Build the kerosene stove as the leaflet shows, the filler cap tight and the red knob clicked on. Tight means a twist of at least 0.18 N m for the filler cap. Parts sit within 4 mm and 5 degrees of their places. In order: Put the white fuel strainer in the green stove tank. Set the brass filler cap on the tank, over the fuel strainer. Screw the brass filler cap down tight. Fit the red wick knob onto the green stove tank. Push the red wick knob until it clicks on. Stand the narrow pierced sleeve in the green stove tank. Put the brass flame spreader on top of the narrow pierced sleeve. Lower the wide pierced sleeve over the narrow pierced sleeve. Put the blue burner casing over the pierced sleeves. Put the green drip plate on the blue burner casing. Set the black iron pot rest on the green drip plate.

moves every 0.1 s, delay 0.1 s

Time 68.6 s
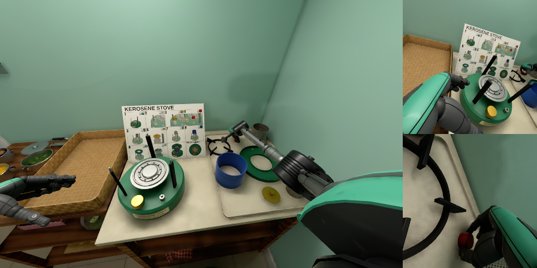C537 R560637420544588518467498594016t515524624i515566626m507544574r490540566l479539559e568576309 L411584292579559518530489405096t515512623i521394624m504394625r487393622l472396602e408596193 E477535

Rt502521494i503480493l501500497
R500499500m500500497r500500497
R499493500t501521494i503480493m500500497r500500497l501501498
R497486499500499500500m500500497r500500497l500500498
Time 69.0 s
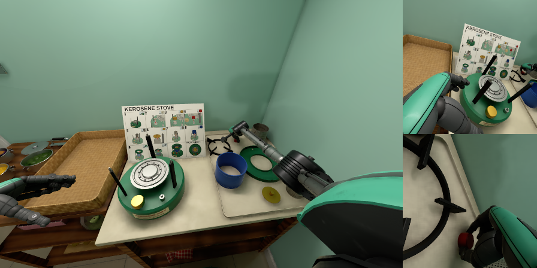C537 R560637420544588518467498594014t516525624i515565625m507544570r490540562l479540556e568576309 L411584292579559518530489405096t515512623i521394624m504394625r487393622l472396602e408596193 E477535

R494480498500494500500m500500497r500500497l500500498
R490476495500489500500m500500497r500500497l500500498
R483473492500485500500
R477472489499482500500m500500497r500501498l500501498e522493495
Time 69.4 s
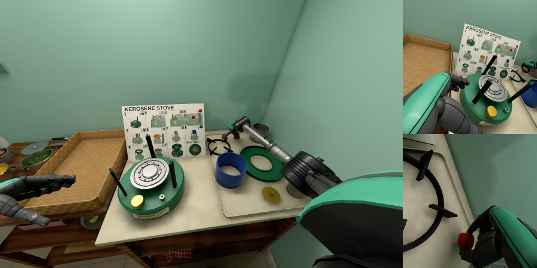C537 R555627418542588524454498589014t515525624i515565625m507544566r490540559l479540554e575575307 L411584292579559518530489405096t515512623i521394624m504394625r487393622l472396602e408596193 E477535

R473471487499481500500
R471472486500481500500
R470474484500480500500t502521494m500501498r500501498l500501499
R469474483500480500500
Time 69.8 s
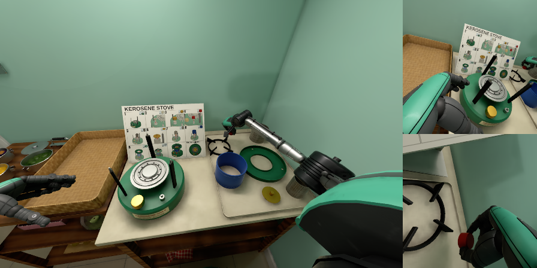C537 R543616413535587534432498573015t515525624i515565625m507544564r490541557l478541552e582572305 L411584292579559518530489405096t515512623i521394624m504394625r487393622l472396602e408596193 E477535

R469474481499480500500
R467474479499481500500r499502499
R467473478499481500500
R467473476499481500500
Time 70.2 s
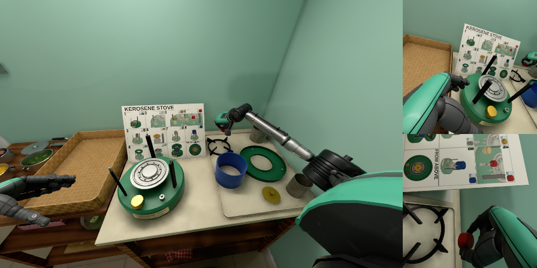C537 R530605405525587542415499552015t515525624i515565625m507545563r490543556l478542551e586569304 L411584292579559518530489405096t515512623i521394624m504394625r487393622l472396602e408596193 E477535

R466472474500480500500
R465472472500480501500
R466471471500481500500
R466471469499481500500
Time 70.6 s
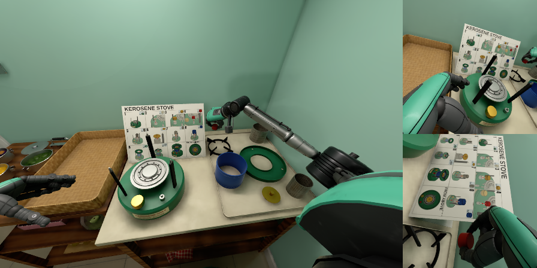C537 R515594394513587548404499527015t515525624i515565625m507545563r490543556l478542551e587567305 L411584292579559518530489405096t515512623i521394624m504394625r487393622l472396602e408596193 E477535

R466471467499482500500
R466472466499482500500
R468473465500483500500
R469473464500484500500
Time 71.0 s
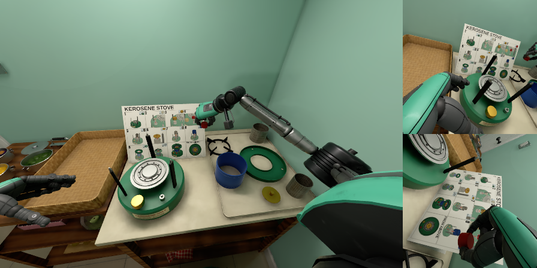C537 R503584381502587549400500504015t515525624i515565625m507545563r490543556l478542551e586566306 L411584292579559518530489405096t515512623i521394624m504394625r487393622l472396602e408596193 E477535

R469474462499485500500
R470475461499485500500
R472477460499486500500
R473479458500487500500
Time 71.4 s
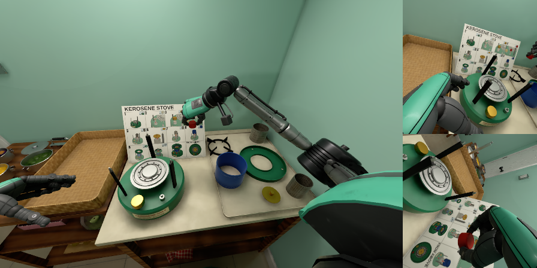C537 R488573363491587548402501480015t515525624i515565625m507545563r490543556l478542551e581565310 L411584292579559518530489405096t515512623i521394624m504394625r487393622l472396602e408596193 E477535

R474481456500488500500
R474484454499488500500
R476488453499489500500e488498506
R477493451500489500500
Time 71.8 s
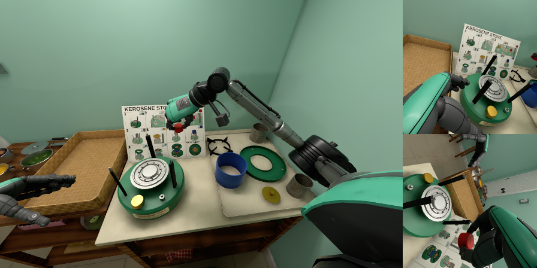C537 R479567347484587546406501466015t515525624i515565625m507545563r490543556l478542551e577564312 L411584292579559518530489405096t515512623i521394624m504394625r487393622l472396602e408596193 E477535

R480501450500490500500
R482511451499491500500
R486523455499492500500
R489533460499492501500
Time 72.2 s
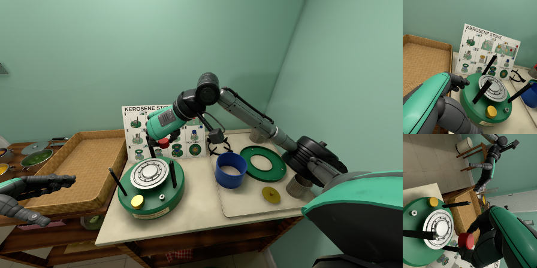C537 R470569327479587543411501454015t515525624i515565625m507545563r490543556l478542551e573566313 L411584292579559518530489405096t515512623i521394624m504394625r487393622l472396602e408596193 E477535

R492542468500493501500
R495548476500494500500
R497551483500495500500
R499552488500495500500
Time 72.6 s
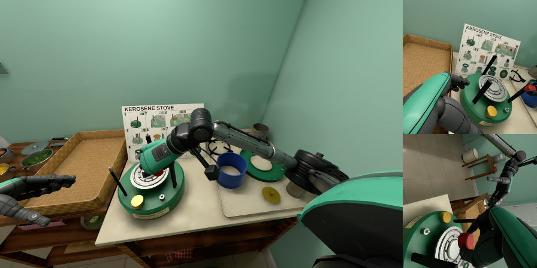C537 R467589314474587541417501445015t515525624i515565625m507545563r490543556l478542551e576575306 L411584292579559518530489405096t515512623i521394624m504394625r487393622l472396602e408596193 E477535

R500547493
R500539497500498500500
R500528499
R500520499500499500500
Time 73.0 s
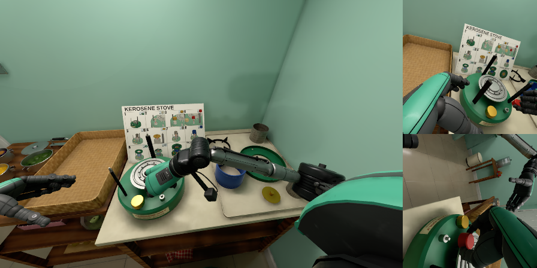C537 R467606312473587540419501442015t515525624i515565625m507545563r490543556l478542551e579580301 L411584292578559518530489405096t515512623i521394624m504394625r487393622l472396602e408596193 E477535

R500511500
R500506500
hold
hold
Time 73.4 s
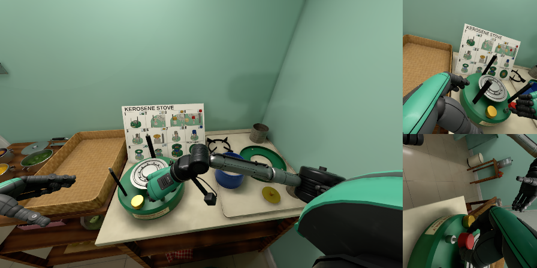C537 R467610312472587540419501441015t515525624i515565625m507545563r490543556l478542551e580580300 L411584292579559518530489405096t515512623i521394624m504394625r487393622l472396602e408596193 E477535

hold
R499502500
R499504500501500501500
R499509500
R500512500501500501500
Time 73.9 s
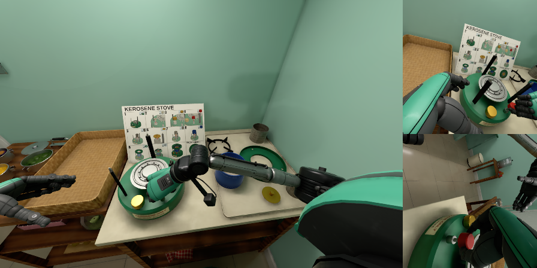C537 R466611312472587541419501441015t515525624i515565625m507545563r490543556l478542551e580581299 L411584292579559518530489405096t515512623i521394624m504394625r487393622l472396602e408596193 E477535

R499512500
R500510500
R500507500
R500504500
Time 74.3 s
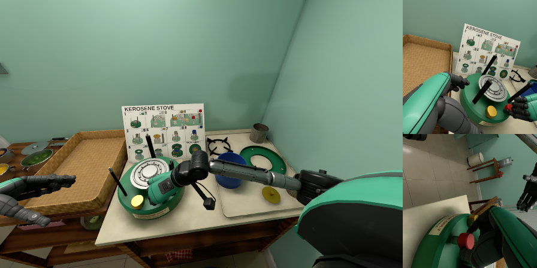C537 R466615312471587541419501441015t515525624i515565625m507545563r490543556l478542551e580582298 L411584292579559518530489405096t515512623i521394624m504394625r487393622l472396602e408596193 E477535

R500502499
hold
hold
Rt501511498i502490498
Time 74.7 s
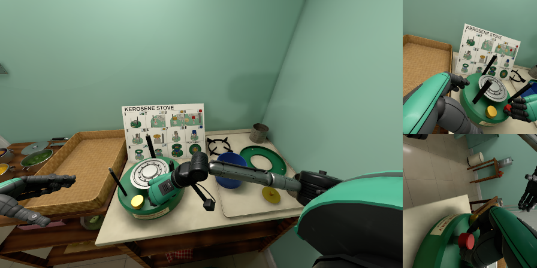C537 R466616312471586541419501441015t515525624i515565625m507545563r490543556l478542551e580582298 L411584292578559518530489405096t515512623i521394624m504394625r487393622l472396602e408596193 E477535

Rt501500500i500499500
Rt500499500i500501500
Rt501499500i500501500
Rt500499500i500502500
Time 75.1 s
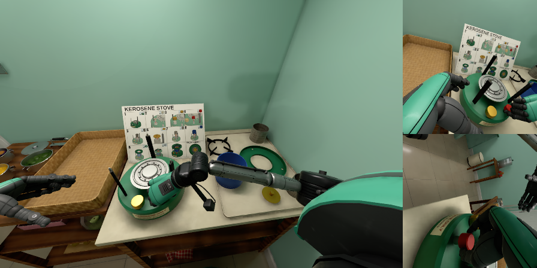C537 R466616312471587541419501441018t514523624i515567625m507545563r490543556l478542551e580582298 L411584292579559518530489405096t515512623i521394624m504394625r487393622l472396602e408596193 E477535

Rt501498500i500503500
Rt500496500i500506500m500499504r500498504l500499502
Rm500499506l501497503
Rt500499500m499500506r500498507l501498505
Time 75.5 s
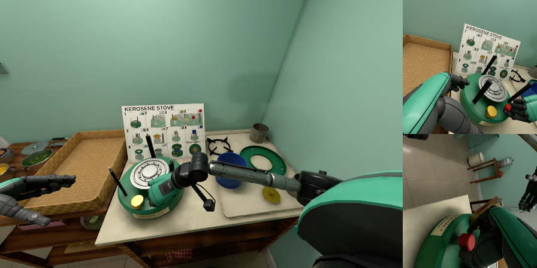C537 R466616312471587541419501441023t515520624i515572625m507544565r490542558l478541553e580582298 L411584292579559518530489405096t515512623i521394624m504394625r487393622l472396602e408596193 E477535

Rm499500506l500499503
R501496501499500500500m500500505r500500504l500500502
R502490503497500499500m500499504r500500502l500500502
R502486504496500499500m500500502r500500502
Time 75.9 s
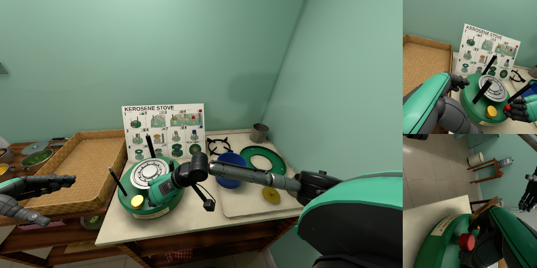C537 R466615312471587540419500441024t515520624i515574625m506544572r490541564l478539557e580582299 L411584292579559518530489405096t515512623i521394624m504394625r487393622l472396602e408596193 E477535

R500485502m500500501r500500502l501500502
R500487500m500500501l501500502
R500490500
R500494500
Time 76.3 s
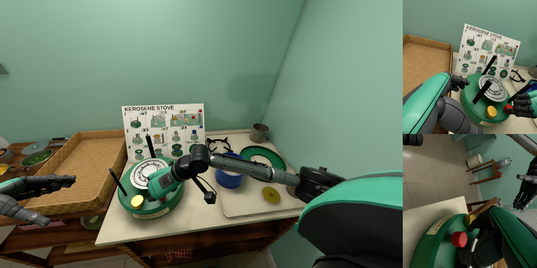C537 R467610313472588538419499441024t515520624i515574625m506543574r490541566l479539559e580580300 L411584292579559518530489405096t515512623i521394624m504394625r487393622l472396602e408596193 E477535

hold
hold
hold
Rt500505500i500495500
hold
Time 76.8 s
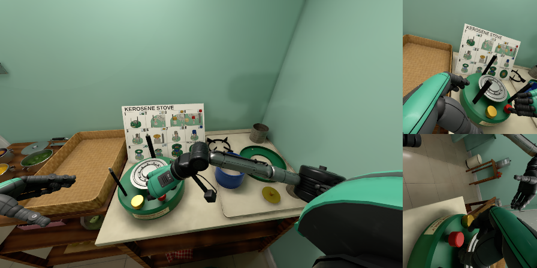C537 R466609313472588537419499441022t515521624i515573625m506543574r490541566l479539560e579580301 L411584292579559518530489405096t515512623i521394624m504394625r487393622l472396602e408596193 E477535

Ri500495500
Rt500504500i500495500
Ri500495500
Rt500504500i500495500
